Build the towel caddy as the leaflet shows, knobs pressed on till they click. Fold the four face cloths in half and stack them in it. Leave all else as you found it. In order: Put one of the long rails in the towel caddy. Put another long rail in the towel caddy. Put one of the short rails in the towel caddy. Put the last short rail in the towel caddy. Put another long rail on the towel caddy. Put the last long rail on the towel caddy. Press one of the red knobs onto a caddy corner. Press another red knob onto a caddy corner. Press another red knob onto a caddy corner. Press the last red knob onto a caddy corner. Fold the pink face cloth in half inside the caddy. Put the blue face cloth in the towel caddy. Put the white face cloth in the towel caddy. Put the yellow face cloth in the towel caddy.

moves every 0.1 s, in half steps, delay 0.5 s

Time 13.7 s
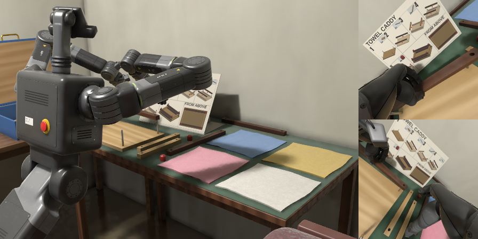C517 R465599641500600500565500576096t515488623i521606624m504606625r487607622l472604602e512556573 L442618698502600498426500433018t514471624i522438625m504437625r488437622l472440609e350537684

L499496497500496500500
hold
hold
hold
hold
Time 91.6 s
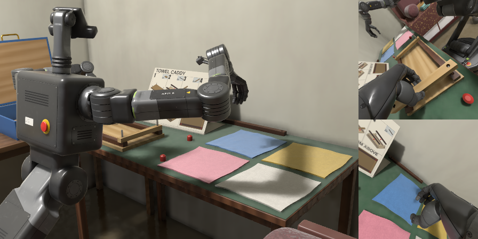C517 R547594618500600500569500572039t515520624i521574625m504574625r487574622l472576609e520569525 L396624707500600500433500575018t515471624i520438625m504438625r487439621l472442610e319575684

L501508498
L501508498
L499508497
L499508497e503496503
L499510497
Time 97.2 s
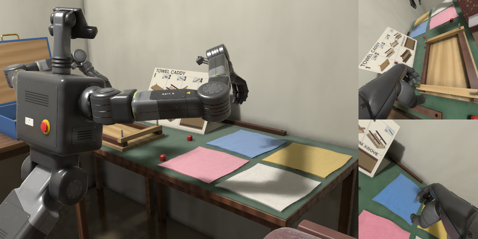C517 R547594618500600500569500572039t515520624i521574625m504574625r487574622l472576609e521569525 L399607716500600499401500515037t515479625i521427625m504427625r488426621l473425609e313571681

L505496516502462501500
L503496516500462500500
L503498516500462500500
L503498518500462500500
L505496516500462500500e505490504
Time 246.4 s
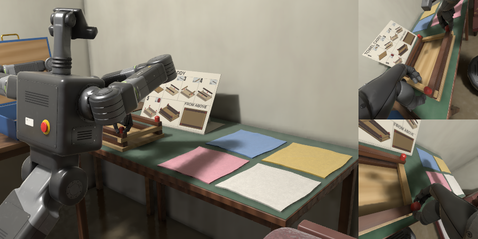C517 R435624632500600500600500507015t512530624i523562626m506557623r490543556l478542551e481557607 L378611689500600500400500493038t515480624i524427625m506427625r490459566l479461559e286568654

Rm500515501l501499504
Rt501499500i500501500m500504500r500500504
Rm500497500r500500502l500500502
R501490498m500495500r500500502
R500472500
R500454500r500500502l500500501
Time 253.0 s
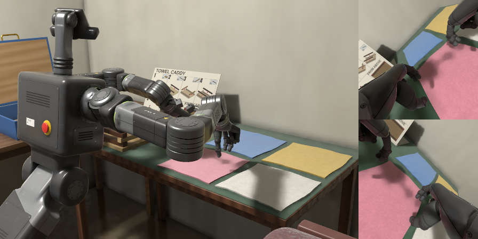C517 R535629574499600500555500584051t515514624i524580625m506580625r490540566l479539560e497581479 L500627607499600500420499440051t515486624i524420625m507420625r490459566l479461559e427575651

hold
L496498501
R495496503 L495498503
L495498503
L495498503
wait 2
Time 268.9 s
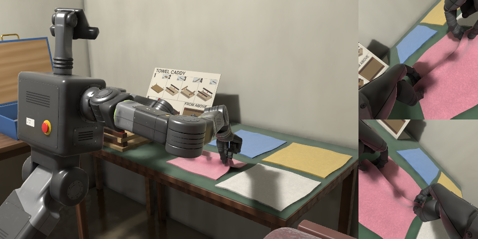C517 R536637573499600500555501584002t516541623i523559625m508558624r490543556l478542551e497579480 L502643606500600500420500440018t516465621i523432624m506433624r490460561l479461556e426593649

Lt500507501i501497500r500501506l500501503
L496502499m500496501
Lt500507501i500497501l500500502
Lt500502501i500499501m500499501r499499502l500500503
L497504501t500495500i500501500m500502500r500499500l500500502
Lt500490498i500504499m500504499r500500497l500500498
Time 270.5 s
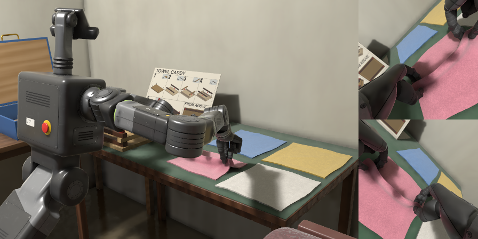C517 R536637573499600500555501584002t516541623i523559625m508558624r490543556l478542551e497579480 L502643606500600500420500440010t516462621i524435624m506437623r490460561l479460555e426593649

Lt499500501m500501501r499499499l500499499
Lt499501501i500502500
L496504499t499502501m500500501r500499500l500500501
Lt499499500i500503500m500502500r500499501l501501501
L496504499t500496499i500504499m500503499r500499500
Lt500492497i499507498m500505498
L496502499t501487495i499509497m499507497
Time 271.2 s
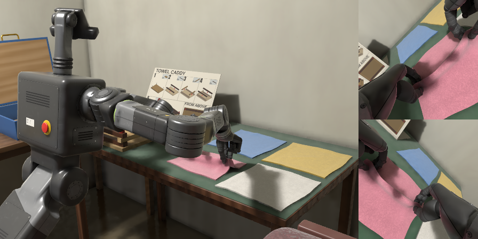C517 R536637573499600500555501584002t516541623i523559625m508558624r490543556l478542551e497579480 L502643606500600500420500440005t516461623i523439625m506441624r490458557l478458551e426593649

Lt501481492i498512496m499510496l500500499
L496504499t502478490i498513495m499512495
Lt502477490r500499499l500499499
Li498512495
R497498501 Lt503477489i498513495m499512494
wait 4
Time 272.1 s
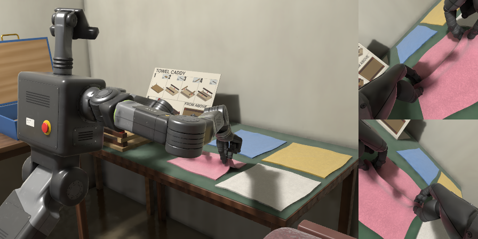C517 R536637573499600500555501584002t516541623i523559625m508558624r490543556l478542551e497579480 L502643606500600500420500440002t516459623i523441625m506443624r490457556l478458551e426593648

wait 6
R498492499 L497496501
R498484499 L497488501
R497476501 L497478501t503477489
R497472501 L497470501
R498470499 L497466501
R498470499 L497466501
R498470499 L498466499
R496470501 L498466499
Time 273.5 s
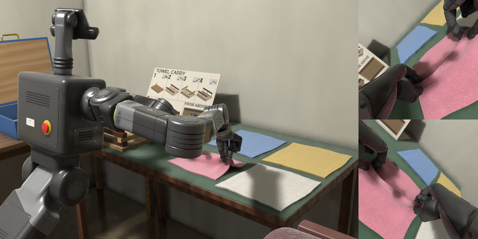C517 R536635573499600500555501584002t516541623i523559625m508558624r490543556l478542551e497579479 L502642606500600500420500440002t516459622i522442625m505443624r490457556l478458551e426593649

R497470501 L496466499e504478499
R498470499 L496466499e506464502
R498470499 L497466501e506456502
R498470499 L497466501e504464499
R497470501 L498466499e503474497
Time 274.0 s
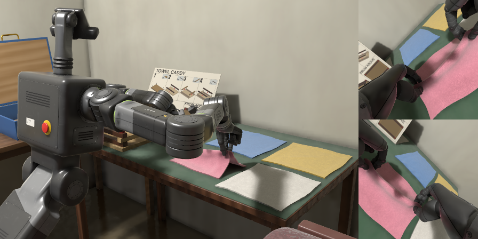C517 R536628573499600500555501584002t516541623i523559625m508558624r490543556l478542551e497579479 L502634606500600500420500440002t516459622i522442625m505443624r490457556l478458551e426590649

R497470501 L498466499e503468499
R498470499 L498466499e503458499
R498470499 L497466501e503464499
R496468499 L497466501e504474495
R496470501 L497468501e501470496
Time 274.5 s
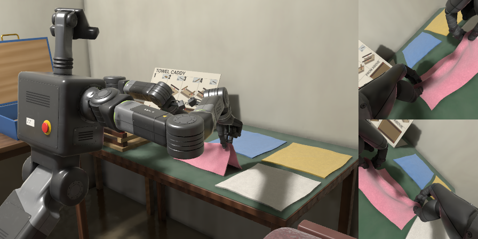C517 R536621573499600500555501583002t516541623i523559625m508558624r490543556l478542551e497579479 L502626606500600500420500440002t516459622i522442625m505443624r490457556l478458551e427581650

R497470501 L498466499e499458496
R498470499 L496466499e499462496
R498470499 L496466501e499472497
R498470499 L497468501e499472496
R497476501 L497474501e500470494
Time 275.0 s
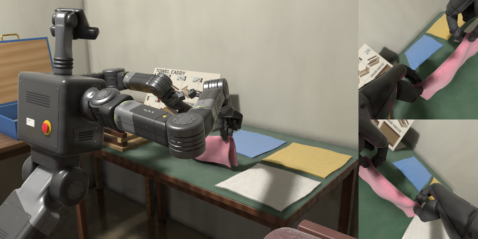C517 R536614573500600500555500583002t516541623i523559625m508558624r490543556l478542551e498579480 L502617606500600500420500440002t516459622i522442625m505443624r490457556l478458551e428573650

R497482501501500498500 L498480499e501474492
Le499484496
hold
hold
hold
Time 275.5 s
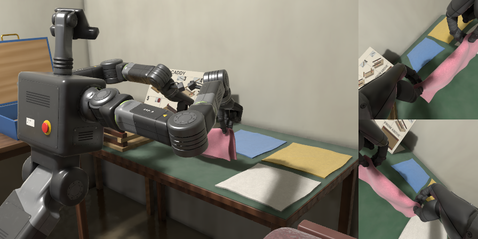C517 R536607573499600500555500583002t516541623i523559625m508558624r490543556l478542551e499578481 L502610606500600500420500440002t516459622i522442625m505443624r490457556l478458551e427565650

hold
R496496499
hold
hold
hold
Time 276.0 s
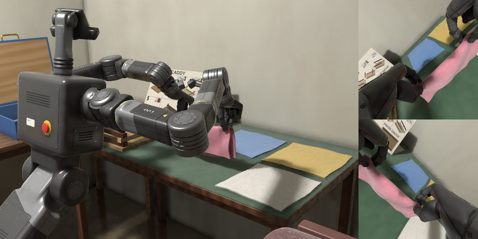C517 R536606573500600500555500583002t516541623i523559625m508558624r490543556l478542551e499578481 L502608606500600500420500440002t516459622i522442625m505443624r490457556l478458551e427561650

hold
hold
hold
hold
hold
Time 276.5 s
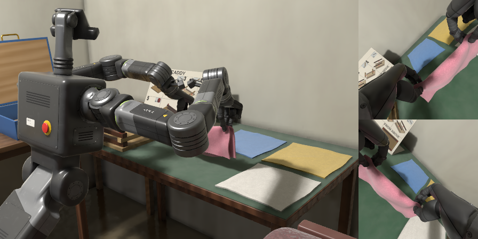C517 R536606573500600500555500583002t516541623i523559625m508558624r490543556l478542551e499578481 L502608606500600500420500440002t516459622i522442625m505443624r490457556l478458551e427561650

R489492513 L489492513
R480486529 L478486529
R468480546 L468478546
R463476555 L463474557e463484549
R459472560 L461474563e457466547
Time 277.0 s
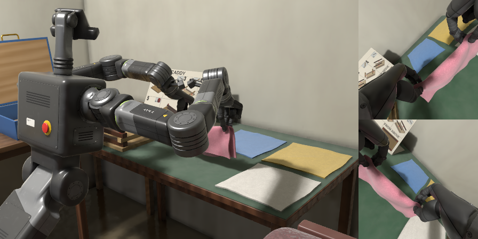C517 R536606573500600500555500583002t516541623i523559625m508558624r490543556l478542551e499578481 L502608606500600500420500440002t516459622i522442625m505443624r490457556l478458551e427561650

R459472560 L459474560e451460547
R458474560 L459474560e452472545
R458474560 L459472560
R458476560 L458476560
R456480559500502500500 L456480559500502500500
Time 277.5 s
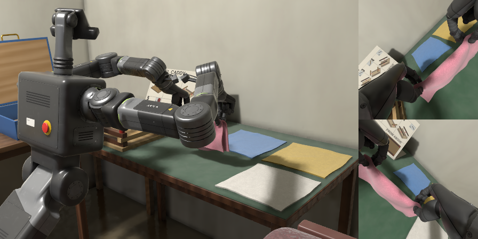C517 R530602583500600500555500584002t516541623i523559625m508558624r490543556l478542551e504574487 L496604616500600500420500440002t516459622i522442625m505443624r490457556l478458551e421559658

R452484558e521464557 L452484558
R448488557e518460556 L450490557
R446492556 L446492556
R445496554 L447496554e444516537
R445498554 L445498554e438516537
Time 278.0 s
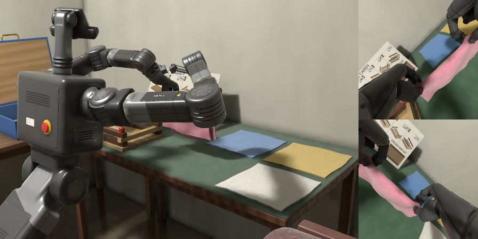C517 R520596599500600500555500583002t516541623i523559625m508558624r490543556l478542551e512565500 L485598632500600500420500440002t516459622i522442625m505443624r490457556l478458551e408553670

R444498556 L446498556
R445496554 L446496556
R445498554 L444498556
R447498554 L445498554
R447498554e491472579 L447498554
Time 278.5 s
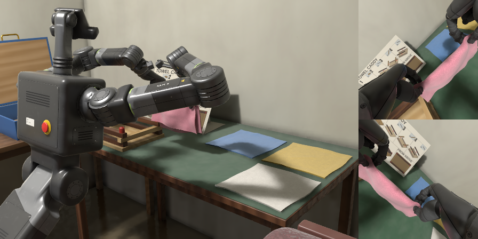C517 R507594613500600500556500583002t516541623i523559625m508558624r490543556l478542551e517555516 L473597646500600500419500441002t516459622i522442625m505443624r490457556l478458551e393555681

R445498554e487472578 L447498554
R445496552e484474577 L447498554499500502500
R445496554502502501500 L445498554
R447498552 L447498554
R447500552 L447498554
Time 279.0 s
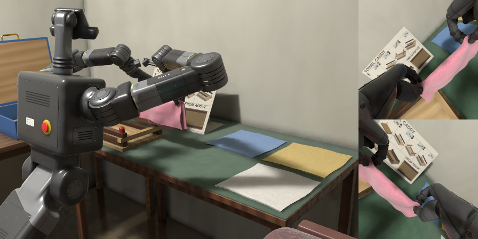C517 R493594628500600500556500583002t516541623i523559625m508558624r490543556l478542551e518549536 L459596661500600500419500441002t516459622i522442625m505443624r490457556l478458551e375558689

R447498552 L447498552
R447498554 L447498552e428510496
R447498554 L449498555e431508492
R449500555 L451498556e436508490
R451500554 L449500555502502501500
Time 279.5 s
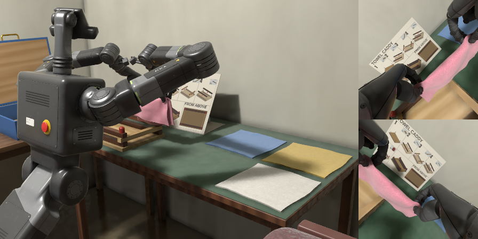C517 R479594642500600500557500582002t516541623i523558625m508558624r490543556l478542551e514542555 L446597675500600500419499441002t516459622i522442625m505443624r490457556l478458551e356562692

R451500554 L451500556
R451502554e453494561 L451502556500500500500
R451504554 L453504554
R454510550 L454510550
R465528543 L465526543
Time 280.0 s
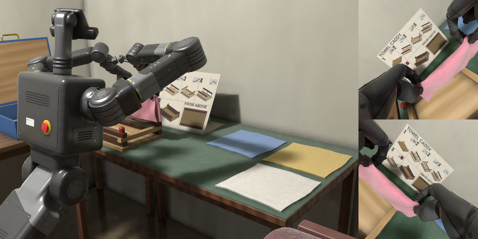C517 R466595657500600500557500583002t516541623i523558625m508558624r490543556l478542551e505540574 L432597690500600500419499441002t516459622i522442625m505443624r490457556l478458551e338564690

R478544531 L478544531
R491546516 L491546516
R499532504 L499532504
R503516499 L501514498
hold
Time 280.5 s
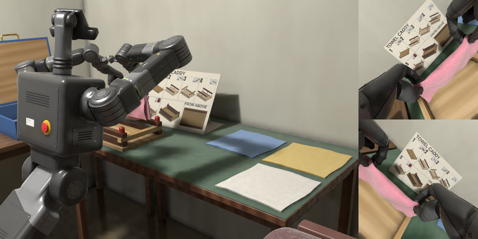C517 R453597671500600500556500583002t516541623i523558625m508558624r490543556l478542551e494540590 L420599704500600500419499442002t516459622i522442625m505443624r490457556l478458551e324568687

R499498496500500500500
L501498498
R501498498
hold
hold
